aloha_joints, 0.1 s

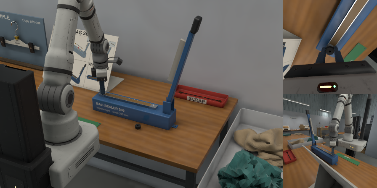R joints -8 26 126 1 28 -117, 470 58 900, -1 0 -100, -82 -57 1, 26. Torso joints 521. Base. Camera -928 -828 1803, 78 38 -49, 43 -90 -1
[-0.139, 0.458, 2.198, 0.011, 0.494, -2.047, 0.24, 0.521, 0.000, 0.000, 0.000]

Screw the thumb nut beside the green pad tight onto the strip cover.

[-0.139, 0.460, 2.197, 0.007, 0.497, -1.476, 0.15, 0.521, 0.000, 0.000, 0.000]
